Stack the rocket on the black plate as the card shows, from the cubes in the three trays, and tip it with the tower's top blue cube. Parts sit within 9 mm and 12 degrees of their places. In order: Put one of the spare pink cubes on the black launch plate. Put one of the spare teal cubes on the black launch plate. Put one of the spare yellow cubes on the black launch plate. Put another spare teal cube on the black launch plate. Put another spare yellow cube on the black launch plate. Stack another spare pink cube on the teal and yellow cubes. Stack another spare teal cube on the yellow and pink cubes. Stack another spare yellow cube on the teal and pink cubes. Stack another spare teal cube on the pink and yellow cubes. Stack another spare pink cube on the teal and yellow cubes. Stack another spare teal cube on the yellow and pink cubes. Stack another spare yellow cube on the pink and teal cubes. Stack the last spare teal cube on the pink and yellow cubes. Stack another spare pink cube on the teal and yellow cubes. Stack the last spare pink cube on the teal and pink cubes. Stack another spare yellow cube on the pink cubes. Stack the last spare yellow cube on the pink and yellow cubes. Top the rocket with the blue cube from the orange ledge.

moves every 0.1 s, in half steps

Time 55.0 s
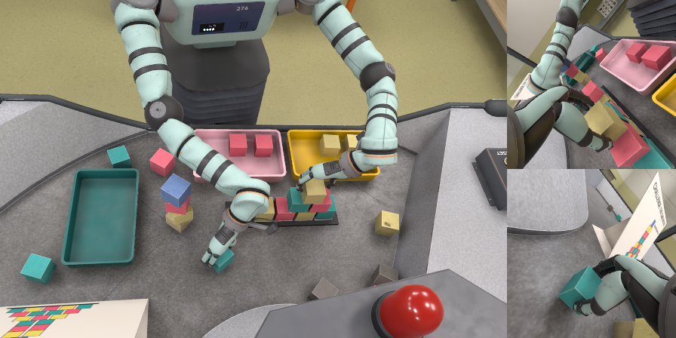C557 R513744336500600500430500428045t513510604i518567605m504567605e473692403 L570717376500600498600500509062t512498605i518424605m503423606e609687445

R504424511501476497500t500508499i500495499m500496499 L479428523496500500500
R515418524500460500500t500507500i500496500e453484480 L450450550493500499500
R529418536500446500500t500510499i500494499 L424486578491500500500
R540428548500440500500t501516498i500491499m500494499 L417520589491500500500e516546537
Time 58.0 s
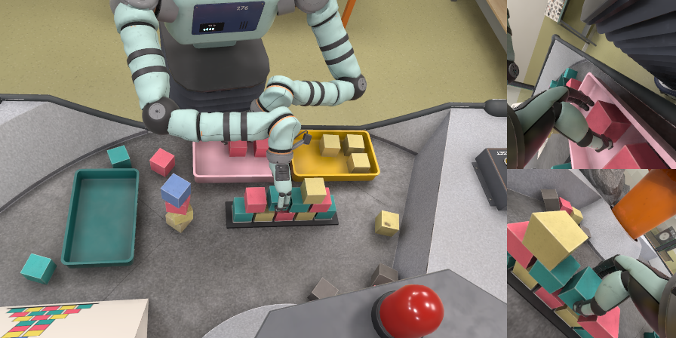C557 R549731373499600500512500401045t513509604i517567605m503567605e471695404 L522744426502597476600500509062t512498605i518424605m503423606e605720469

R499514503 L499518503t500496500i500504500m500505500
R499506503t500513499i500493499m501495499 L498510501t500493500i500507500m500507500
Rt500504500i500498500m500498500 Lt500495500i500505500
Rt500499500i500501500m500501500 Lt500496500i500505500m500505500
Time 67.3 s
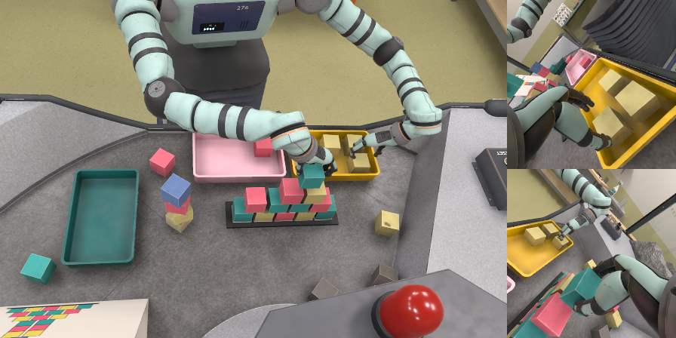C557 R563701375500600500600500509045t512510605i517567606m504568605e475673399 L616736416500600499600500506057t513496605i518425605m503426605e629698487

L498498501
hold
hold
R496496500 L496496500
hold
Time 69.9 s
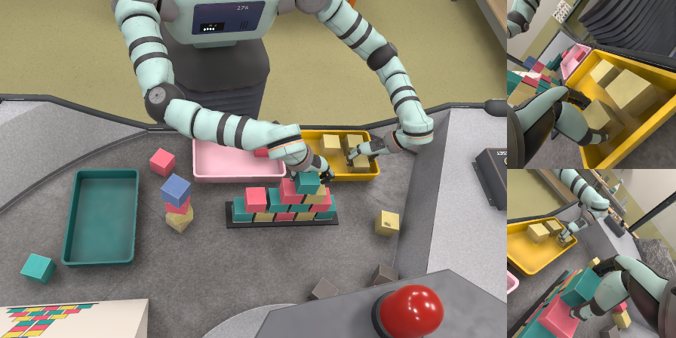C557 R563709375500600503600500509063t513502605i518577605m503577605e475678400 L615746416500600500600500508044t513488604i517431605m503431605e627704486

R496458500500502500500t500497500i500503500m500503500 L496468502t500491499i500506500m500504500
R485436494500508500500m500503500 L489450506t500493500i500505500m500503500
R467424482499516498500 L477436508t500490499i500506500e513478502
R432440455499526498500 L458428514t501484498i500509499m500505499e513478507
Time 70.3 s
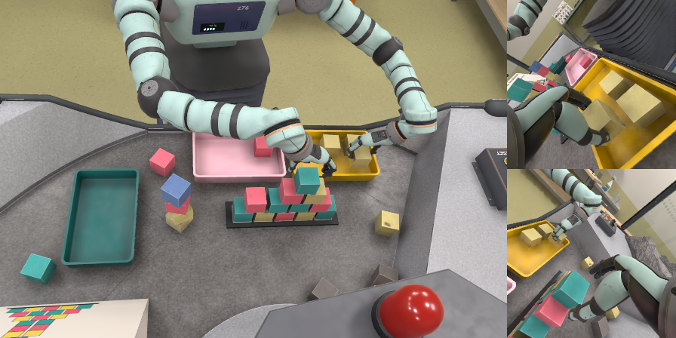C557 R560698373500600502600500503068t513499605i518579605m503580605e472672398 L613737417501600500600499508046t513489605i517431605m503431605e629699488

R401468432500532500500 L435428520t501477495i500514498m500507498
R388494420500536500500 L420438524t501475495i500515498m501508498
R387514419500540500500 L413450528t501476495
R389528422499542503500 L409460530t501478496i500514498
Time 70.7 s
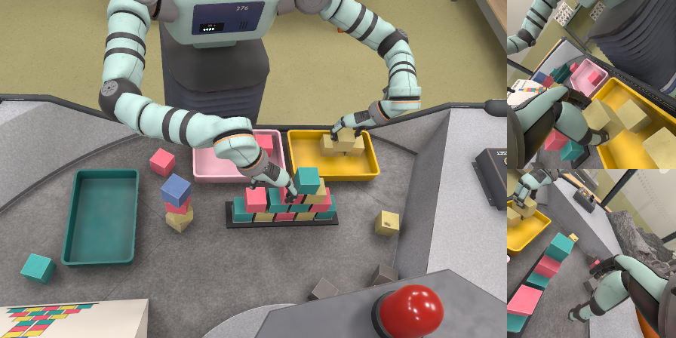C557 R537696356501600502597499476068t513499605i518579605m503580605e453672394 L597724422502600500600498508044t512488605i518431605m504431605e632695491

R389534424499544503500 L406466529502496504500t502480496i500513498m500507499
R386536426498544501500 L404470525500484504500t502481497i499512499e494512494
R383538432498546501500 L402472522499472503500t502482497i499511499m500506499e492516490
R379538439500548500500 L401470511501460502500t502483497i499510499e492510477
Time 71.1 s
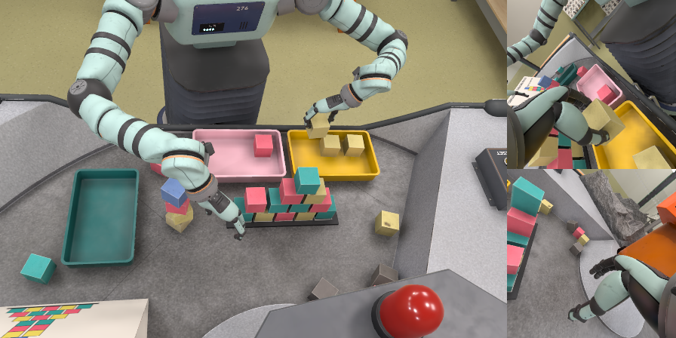C557 R509705338501600502580500440068t513499605i518579605m503580605e435676396 L574717427501600500597499523044t513488605i518431605m504431605e632695490

R378538444500548500500 L403468494501452502500m500506499e488504458
R375540452498548501500 L410468474498448501500t501483497i500511499e484500438
R373540460498548501500 L420468459498446501500e477494421
R370540467499548503500 L435468444499444503500t501481497i500512499m500507499e473490414
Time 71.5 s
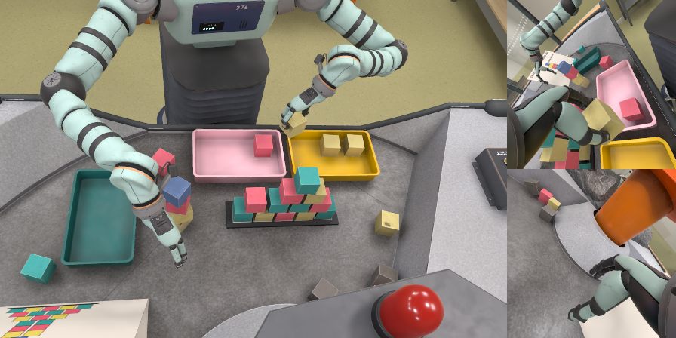C557 R481715328502600501553500415068t513499605i518579605m503580605e420678401 L556711421501600501581498559044t513488605i518431605m503431605e628694477

R367538475499546503500 L447470433497444504500e468486413
R368538484498546501500 L461474425496444502500e463484416
R366538489498546501500 L470474421498444501500e458480420
R366536497501544502500 L476474415498446501500e454476425
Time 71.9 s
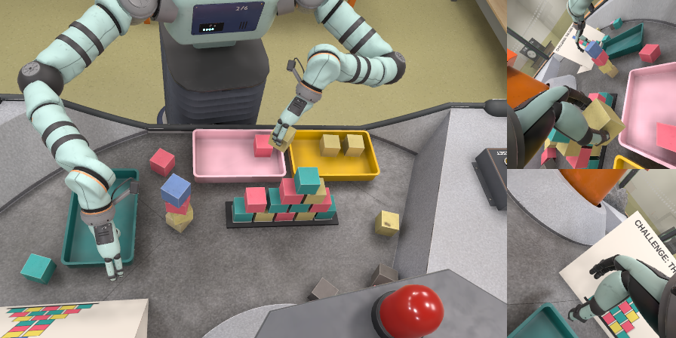C557 R456723324501600500525499403068t513499605i518579605m503580605e406679408 L548706406500600501554499584044t514488605i518431606m503431605e621689459

R366536501501542502500 L479476413497446499500e450474427
R367538503499542503500 L480480410497444499500e444474428
R369536504499540503500 L481482408497444499500e437474432
R380532502501534502500 L483488411497452499500
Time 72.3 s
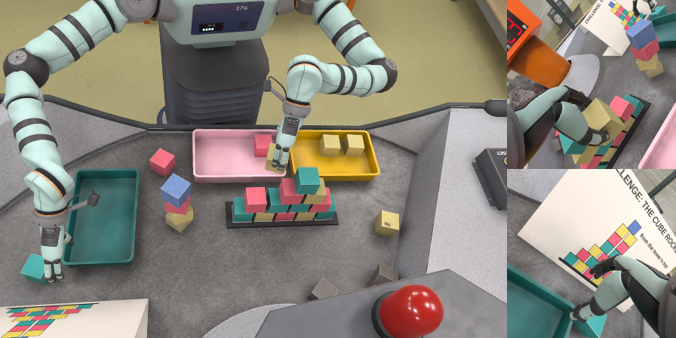C557 R422733324501600500490500400068t513499605i518579605m503580605e397679416 L543702384500600502511498599044t514488605i518431606m503431605e609682443

R392528503500528500500 L484496422497460499500
R418520504498520501500 L489506442497470499500
R443512504499514503500 L494512464496478500500
R470504503 L498510485
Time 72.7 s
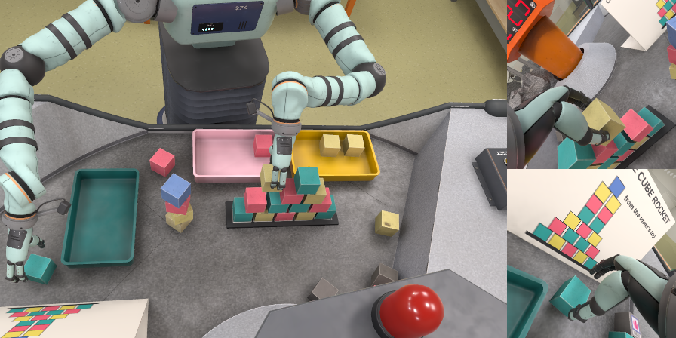C557 R406738324500600500477500403068t513499605i518579605m503580605e394679419 L541704373500600501491499600044t514488605i518431606m503431605e599680436

hold
L501498502499500498500
R502496504500502500500 L501496502
hold
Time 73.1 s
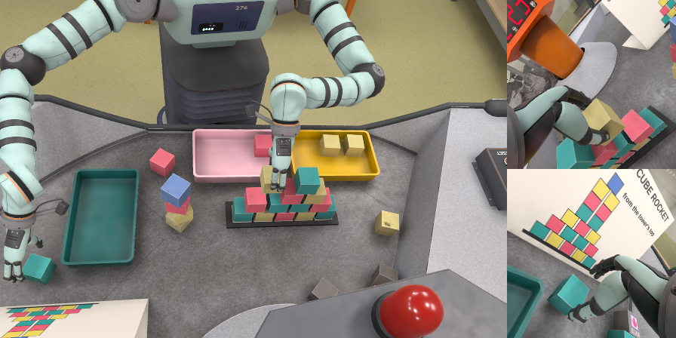C557 R405738324500600500476500403068t513499605i518579605m503580605e394679419 L541705372500600500491500600044t514488605i518431606m503431605e599681436

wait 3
R504494503 L502496504
R506494503 L505496504
hold
hold
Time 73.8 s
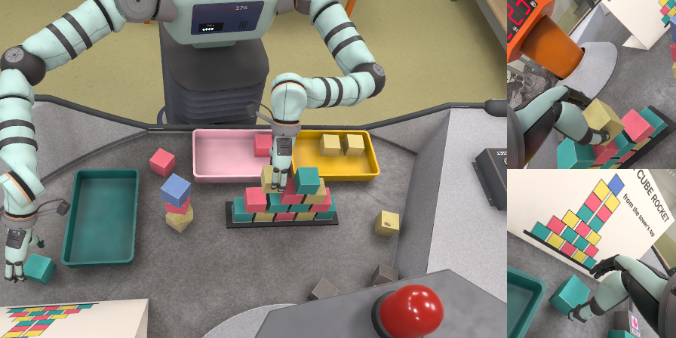C557 R406738324500600500476500403068t513499605i518579605m503580605e394679419 L541705372500600500491500600044t514488605i518431606m503431605e599681436

R502508504500498500500 L502520504498500501500
R502522504 L503544505496502502500
R501528502 L503556505
R499526503 L502554504
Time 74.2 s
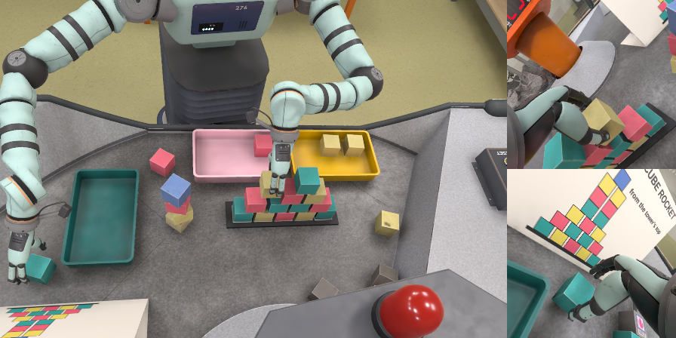C557 R406742324500600500477500403068t513499605i518579605m503580605e395682418 L541713373500600499492501600044t514488605i518431606m503431605e600687438

R500526504 L501542502
R502526504t500502500i500497500m500497500 L499528503
R501516502t500505500i500495500m500495500 L500516504
R501508502t500507500i500493500m500493500 L502506504t500486498i500509499m500505499
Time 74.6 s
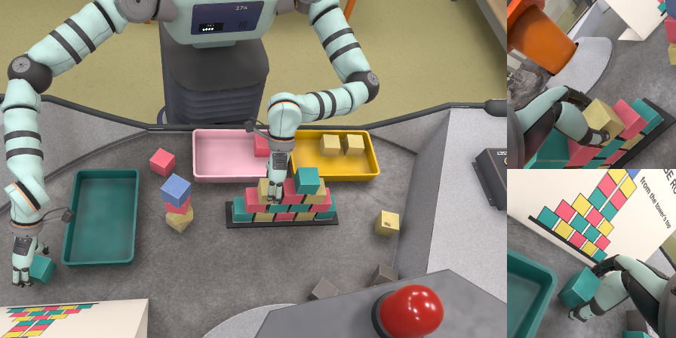C557 R406748324500600500477500403064t513501605i518577605m503577605e396685418 L541721373500600499492501600044t514488605i518431606m503431605e600691440

R502500504t499511500i500490500m500489500 Lt500495500i500503500m500502500
R502496504t499510500i500495500m500495500 Lt500501500i500499500m500499500
Rt500504500i500495500m500495500 Lt500501500i500499500m500499500
Rt500504500i500495500 Lt500502500i500498500m500498500
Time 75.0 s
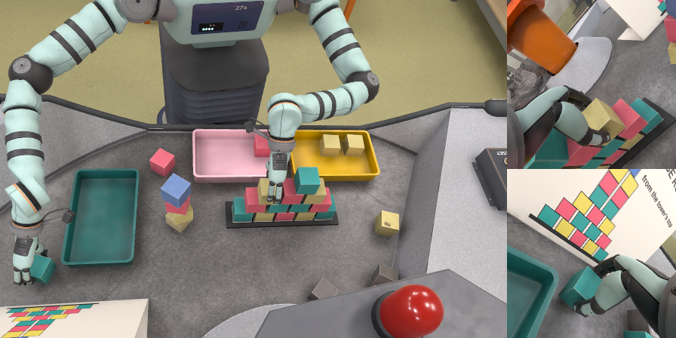C557 R406749324500600500477500403048t513509605i518569605m503570605e396685418 L541721373500600499492501600048t514490605i518429606m503429605e600691440

Rt502521496i500485498m500491498 Lt500502500i500498500m500498500
Rt503537489i499476494m500487496 Lt500507500i500495500m500495500
Rt504540487i499474493m500486496 Lt500507500i500494500m500494500
Rt502533491i500478495m500489497 Lt499506500i500496500m500496500
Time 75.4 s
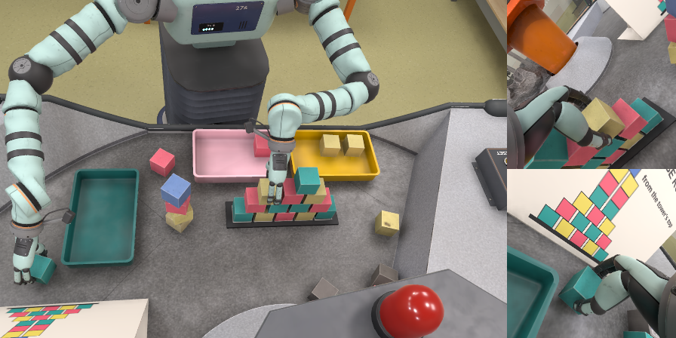C557 R406749324500600500477500403043t513511605i517567605m503567605e396685418 L541721373500600499492501600058t513496605i518425606m503425605e600691440

Rt501527494i500482497m501491498 L501496502
R502492504t501519497i500487498m501494499 L501494502
R502478504t500513498i500491499m500496499 L501486502500502500500
R502460504t500508499i500494500m500497500 L500472504500504500500
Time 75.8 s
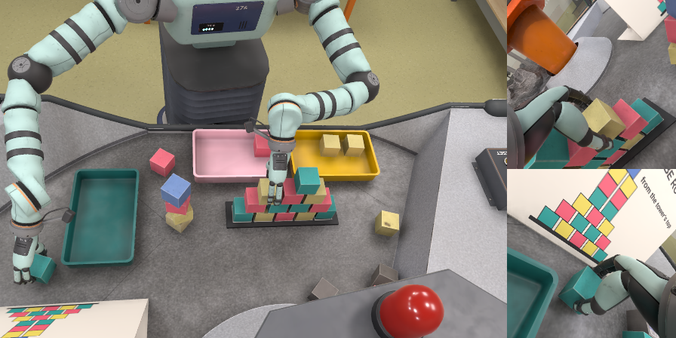C557 R406747324500600500477500403045t513510605i518567605m504568605e396685418 L541720373500600499492501600063t513499605i518423606m503423605e600691440

R513434507500498500500t500506500i500496500m500498500 L501454506500514500500t500499500
R529414511500494500500t500506500 L500440509500524500500t500498500i500501500m500502500
R558406523500492500500t500511499i500493499m500497499 L503430521501534502500t500496500i500502500
R586406532500490500500t501518497i500489498m500494499 L502428537501542502500t501483500i499510500m500506500
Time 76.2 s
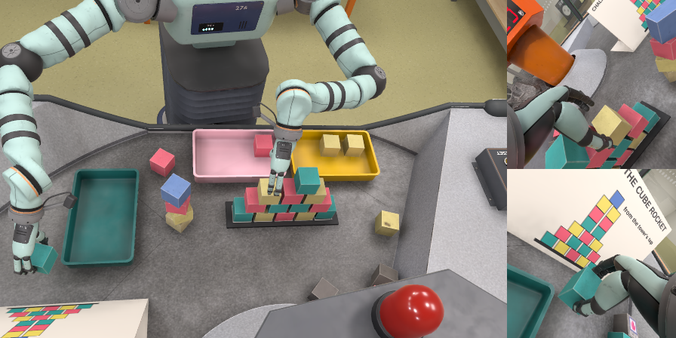C557 R413731327500600500480500402046t512509605i518567606m504568605e392676420 L541708375499600499509501600060t513497605i518424606m503425605e603685440

R604412539500490500500t502524495i500485497m500492498 L501450556500546500500t500498500i499500500m500501500
R609420540500488500500t502523496e510470485 L500478571500548500500t500503500i500499500
R614426540502488499500t502523495i499484497m500490498 L500504575503548501500
R617430543502488499500t502521496i499485498m500491499 L501522572502548499500e529538541
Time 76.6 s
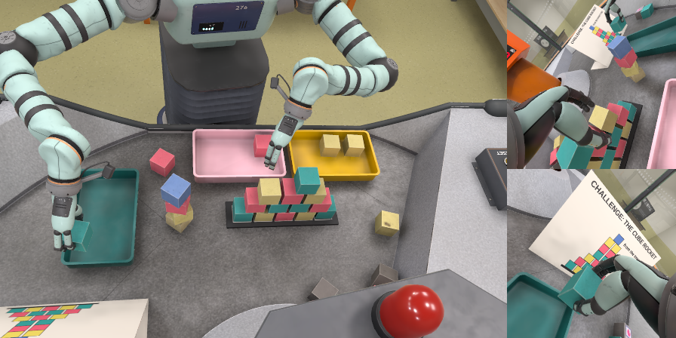C557 R436714335500600499488499401044t513510605i518567605m503568605e393669418 L541703389499600499544501590055t513494605i518426606m503426605e611684446

R620436543502486499500t501519497i499487498m500492499 L503536567500546500500
R620438543502486499500t501517498i500489499m500493499 L501542564503546501500
R622438542502486499500t501515498i500490499m500494499 L501542564503548501500
R622440542502488499500t501513498i500491499m500495499 L501544564502548499500
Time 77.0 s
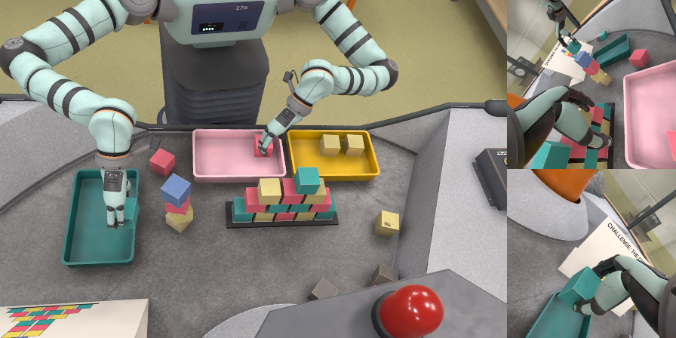C557 R462701343500600500498500400045t513510605i518567605m503567605e401667410 L541711402499600500572501569057t513495605i518426606m503426605e617693456

R621442545500488500500t500512499i500492499 L500548562500548500500
R621444545500488500500 L500550562502548499500e506544540
R623448544500490500500t501514498i500491499 L499552564502548499500
R623450544500492500500t501517498i499490499m500494499 L499554564503546501500
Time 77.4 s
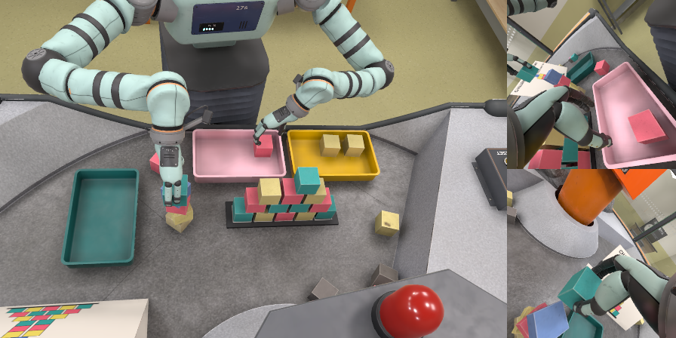C557 R489689353500600500506500400045t513509604i518567605m503567605e418663400 L541723416500600499592500539057t513495605i518426606m503426605e619702465

R624452546502494499500t501518498i499489499 L500554557501542502500
R624456546 L499550548500534500500
R624464546t501517498 L500542534502526499500
R624472546499498498500 L499532519502518499500
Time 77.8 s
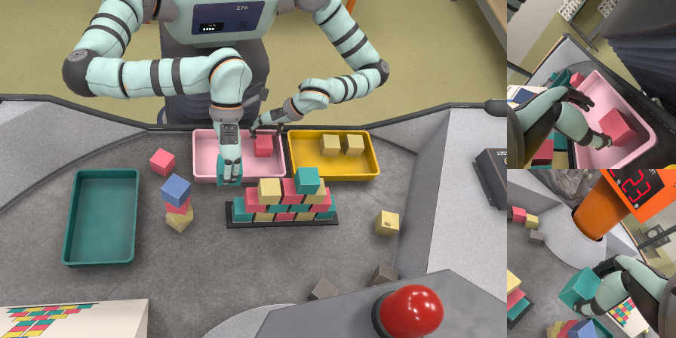C557 R516681362499600500509501400045t513510604i517567606m503567605e442654395 L541734426500600500599500513057t513495605i518426606m503426605e619707472

R626486547t501515498i500490498 L498516508
R623502544e620498511
R604530539499500498500e604520514
R578554530t501515498i500491499m501495499
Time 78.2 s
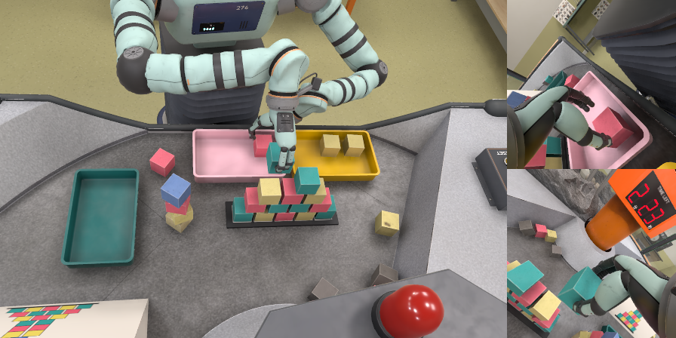C557 R543682371499600500509500400045t513509604i518566605m503567605e467652397 L542737427500600500600500509057t513495605i518426606m503426605e618709472

R544560517 L498496501
R516552507 L498496501
R500530504t500516498
R496508502
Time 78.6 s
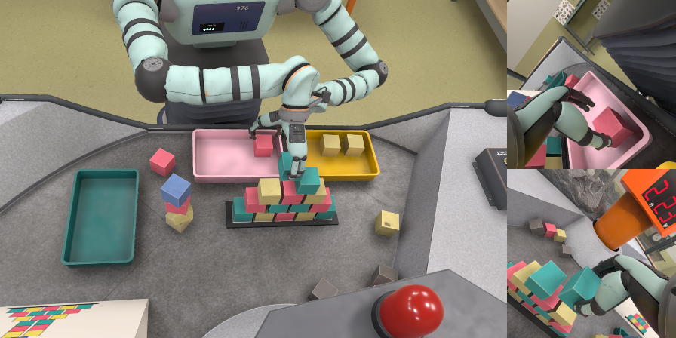C557 R549693373500600500509500400045t513509604i518567605m504567605e472658397 L542737427500600500600500509057t513495605i518426606m503426605e618709472

hold
hold
hold
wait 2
R494498501 L496498500
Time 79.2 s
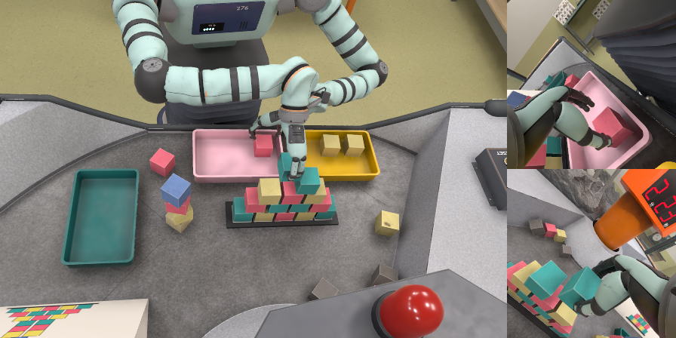C557 R549693373500600500510500400045t512509604i518567605m504567605e472658397 L542737427500600500600500510057t513495605i518426606m503426605e618709473

R491498500t502516498i499490499m500494499
hold
hold
hold
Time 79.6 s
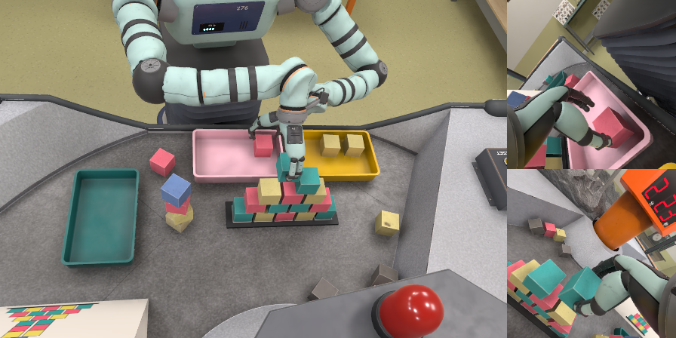C557 R548693373500600500510500400045t513509604i517567605m504567605e471659397 L541737427500600500600500510057t513495605i518426606m503426605e618709472

R498520501 L498508501
R498544501501502497500 L498518501
R498554501 L498522501
R498552501499500498500 L498522501
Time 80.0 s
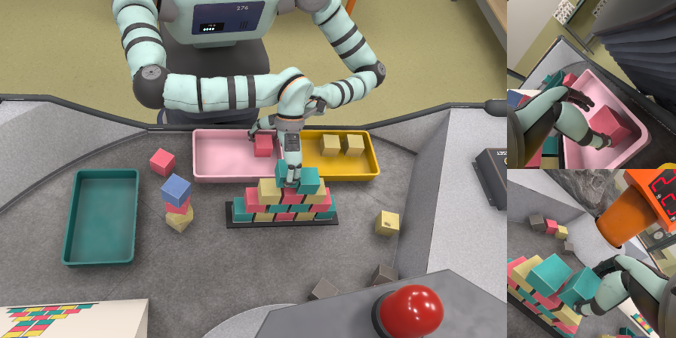C557 R548702373501600501509500400045t513509604i517567605m504567605e471664397 L541740427500600501600500510057t513495605i518426606m503426605e617711474

R498542501 L498522501e488520511
R496528502 L498520501i500501500m500502500
R496514502 L498516501t500498500
R499506503t500512499i500493499m500496499 L498508501t500486499i500508499m500505499
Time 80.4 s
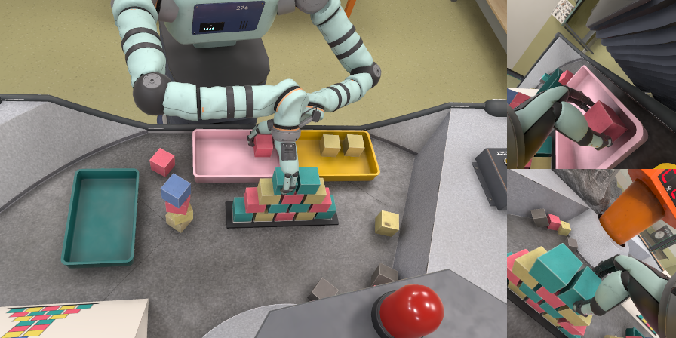C557 R548709373501600500509500400045t513509604i517567605m504567605e470668397 L541745426500600500600500509056t513495605i518426606m503427605e616714476

R498500501t500504500i500498500m500499500 L498502501t500498500i500503500m500504500
Rt500499500i500501500m500501500 Lt500498500i500504500m500505501
Rt500499500i500501500m500501500 Lt500492499i500506500m500502500
Rt500499500i500502500m500502500 Lt502473494i499517497m500507498
Rt500498500i500502500m500503500 Lt504460486i499525494m500512497
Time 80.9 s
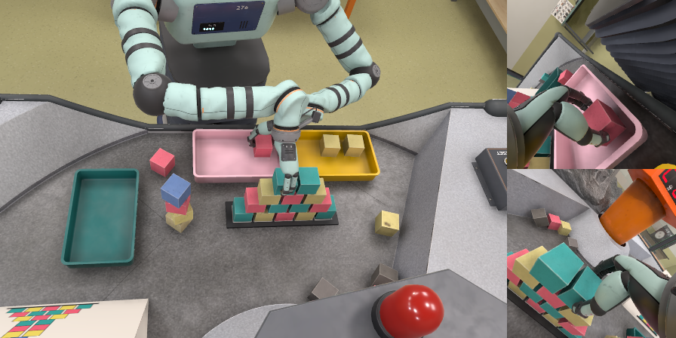C557 R548710373501600500509500400049t513507604i517569605m504569605e470668397 L541746426500600500600500510045t513489605i518432605m503431605e615714476

Rt500495500i500506500m500506500 Lt504461486i499526493
Rt500494500i500507500m500507500 Lt503467490i500522495m501511498
Rt500496500i500506500 Lt501474493i500518497m501509498
Lt501482496i500513498m501506499
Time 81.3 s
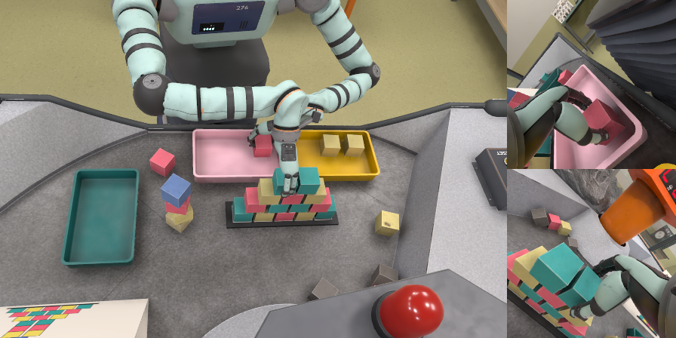C557 R548710373501600500509500400061t513502605i517576606m504576605e470668397 L541746426500600500600500510044t513487605i518431605m503431605e615714476

R497494504 L499496503t500487498i500509499m500504499
R497480504 L499486503t500491499i500507500m500502500
R495464503500498500500t500497500i500503500m500503500 L498472501t500494500i500505500m500502500
R479448503500484500500 L497454499t500495500i500504500m500501500
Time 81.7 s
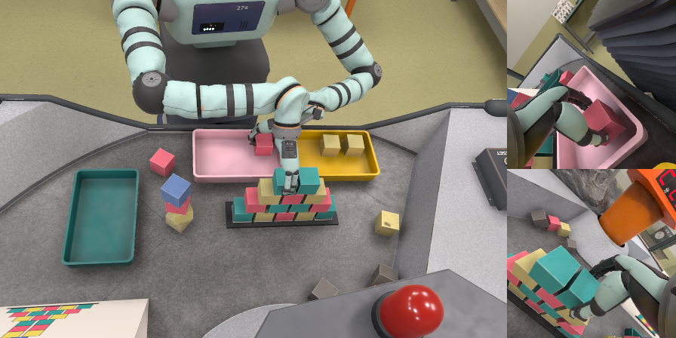C557 R548706373501600500509500400064t513501605i517577606m504577605e470666397 L541743427500600500600500510046t513489605i518431606m503430605e616713475

R457444505500468500500t500498500 L500440496t501490499i500507499m500503499
R425468509500450500500 L501424490t501482497i500511499m500505499
R401496511500438500500 L503414485t502474494i499516497m500508498e513452461
R397514511501432502500e363558505 L507414476e509450458
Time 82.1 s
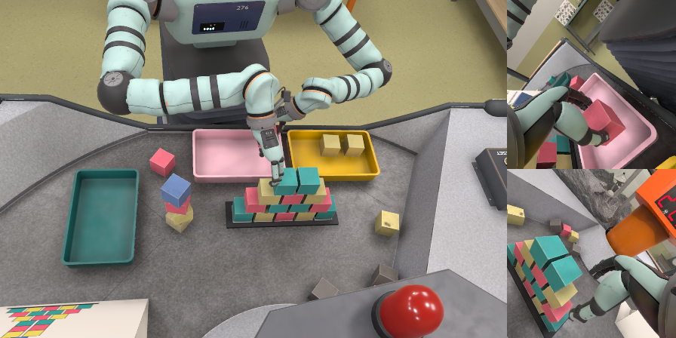C557 R534700375502600500543499410068t513499604i517579606m504579605e449668394 L542728424500600500600500510044t513488604i518432605m503431605e619703468

R404522512501430502500 L512416468t502474494i499518497m500510498e507446459
R410526515501430502500 L517420461500500500500t502477495i500517498m500509499e503446460
R413526521501430502500 L518426454t502479496i500515498m500508499e498450463
R417526523501430502500 L521430447t502482497i500513498m500507499e493452463
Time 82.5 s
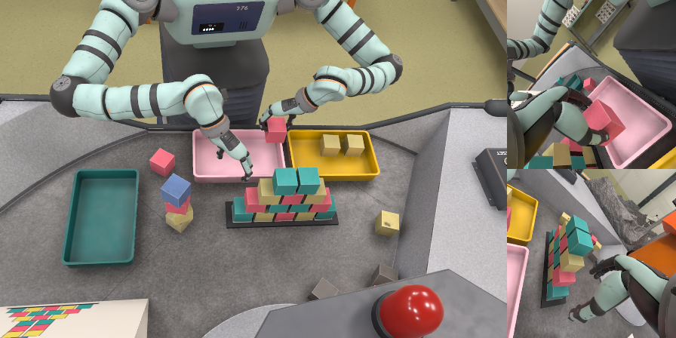C557 R514705378500600500583500444068t513499604i517579606m504579605e423678399 L546711415500600500600500510044t513488605i518432605m503431605e621691460

R420526528503430501500 L524434444t501484497i500511498m500506499e491456464
R423526534503430501500 L525442438t501486498i500510499m500505499
R425524534502430499500 L528446434t501488498i500509499m500504499
R428524540502430499500 L529450432t501487498
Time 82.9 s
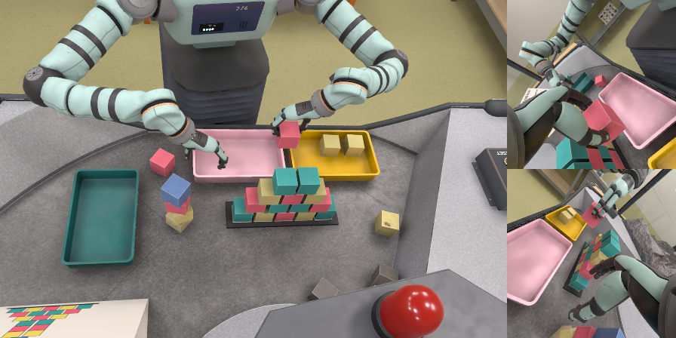C557 R499710383500600500599500487068t513499604i517579606m504579605e407682408 L550699403500600501600500509045t513489604i518432605m503431605e618682452

R429526546501430502500 L530452431t501484498i499510499m500505499
R431528552501428502500 L530456431t501480497i499513499m500506499
R430530555501428502500 L529458429t501479496i499514498m500507499
R431538554501430502500e481518524 L529466432t501479496
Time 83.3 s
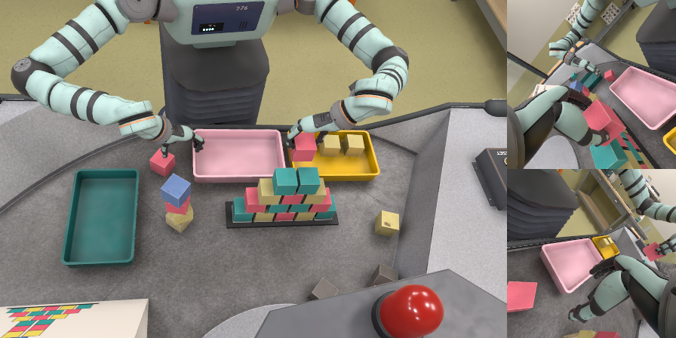C557 R484717393500600499592500539068t513499604i517579606m504579605e398684415 L557690387499600501600500509044t513489604i517432605m503431605e612673444

R435548552503430501500 L526476440i500514498
R445560546503436501500 L520492457t501480496
R459568537501444502500 L512506473
R475562525501454502500 L507506487t501481497i500513498
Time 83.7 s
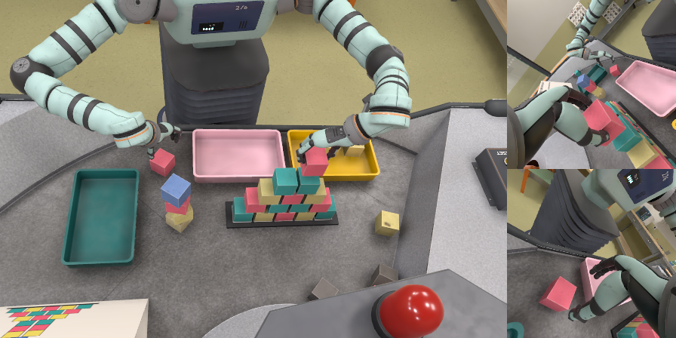C557 R470731404501600499559500581068t513499604i517579606m504579605e396689420 L562686375499600501600501509044t513489604i518432605m503431605e606669438

R487548514501468502500 L504502498t501482497i500512498m501506499
R495526507501484502500 Lt501483497
Lt501484498i500511499
R501498502 Li499510499m500505499
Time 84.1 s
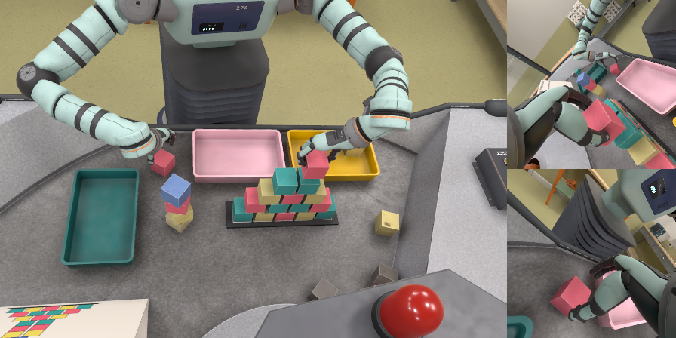C557 R468738406500600500546500589068t513499604i517579606m504579605e397692420 L562687374500600500600500510045t513489604i518432605m504431605e606669438

Lt501485498
Lt501483497
Lt501482497i500511499m500506499
L502496504t501481497i500512499
R504496503 L503496505t501480497i500513499
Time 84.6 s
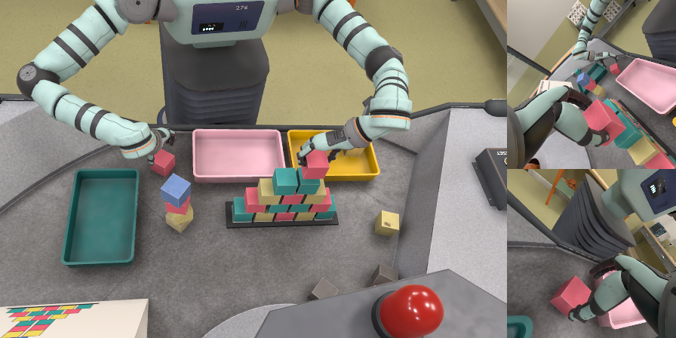C557 R468738406500600500546500589068t513499604i517579606m504579605e398692420 L563687374500600500600500510044t513489604i518432605m503431605e606669438

hold
hold
hold
R499518503 L502516504503502501500
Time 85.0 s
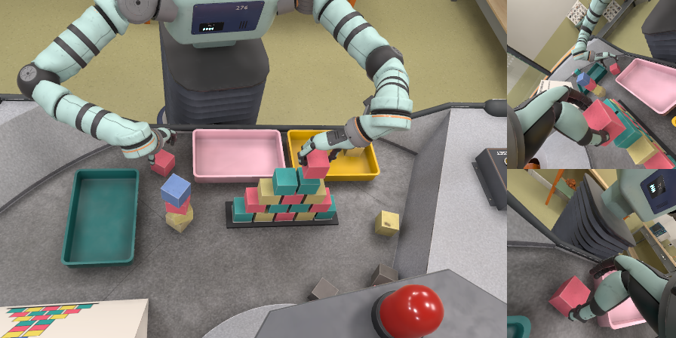C557 R469738406500600500546500589068t513499604i517579606m504579605e398693420 L563687374500600500600500510044t513489605i518432606m503431605e606669439

R499538503 L502532504505502502500
R501544502498502501500 L501534502
R501540502t500503500i500498500m500497500 L501526502
R499526503t500505500i500496500m500495500 L500514504500500500500
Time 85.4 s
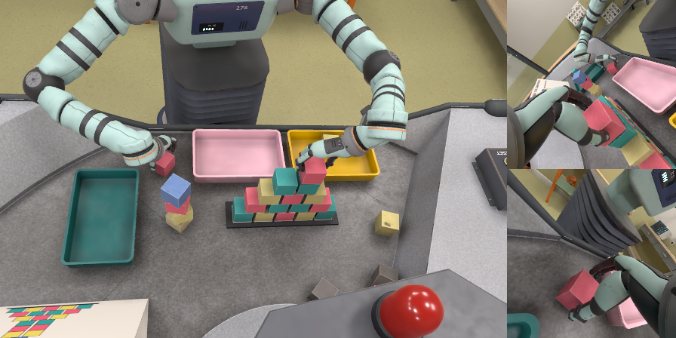C557 R469747406500600500547500588067t513499605i517579606m504579605e399698422 L563694374499600503600500509044t513489605i518432606m503431605e606673439

R499512503t500507500i500494500m500493500 L500506504t501486498i499510499m500505499
R501502502t500511500i500490500m500490500 Lt500495500i500503500m500502500
Rt500505500i500491500m500495500 Lt500501500i500499500m500499500
Rt500504500i500496500m500495500 Lt500501500i500499500
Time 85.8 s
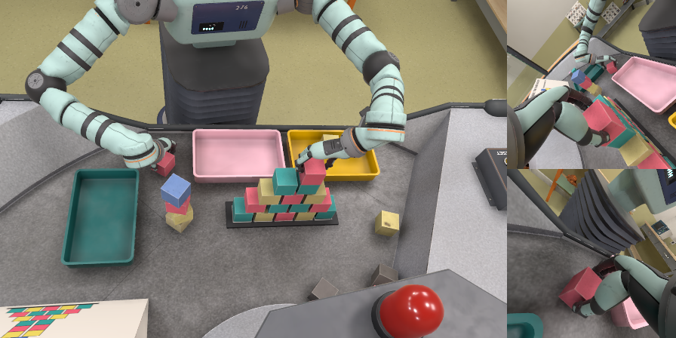C557 R469749406500600500547500588048t513508605i517569606m504569605e399699422 L563695375499600503600500509047t513490605i518431606m503431605e606674439

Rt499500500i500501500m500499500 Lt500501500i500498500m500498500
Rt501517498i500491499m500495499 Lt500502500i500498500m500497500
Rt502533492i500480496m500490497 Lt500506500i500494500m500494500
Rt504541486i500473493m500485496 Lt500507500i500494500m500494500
